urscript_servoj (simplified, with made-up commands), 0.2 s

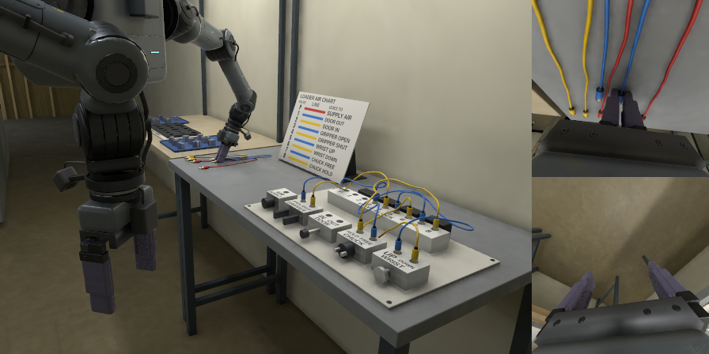R joints -34 97 8 136 -67 -14 136, 261 -383 157, 0 0 -100, 0 100 0, 94. L joints 23 83 -103 48 -43 45 -77, -8 748 17, -33 -26 -91, 62 -78 0, 11. Torso joints 574. Base. Camera 549 -805 456, -21 93 -30, 97 23 1
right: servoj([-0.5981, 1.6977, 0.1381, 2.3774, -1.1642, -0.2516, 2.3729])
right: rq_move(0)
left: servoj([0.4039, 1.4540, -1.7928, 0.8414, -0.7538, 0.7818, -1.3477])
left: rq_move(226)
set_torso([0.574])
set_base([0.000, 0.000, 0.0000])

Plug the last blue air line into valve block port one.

right: servoj([-0.6075, 1.7049, 0.1424, 2.3789, -1.1557, -0.2513, 2.3767])
left: servoj([0.4348, 1.5620, -1.7527, 0.9955, -0.7689, 0.6958, -1.3522])
left: rq_move(255)
set_base([0.000, 0.000, -0.0005])
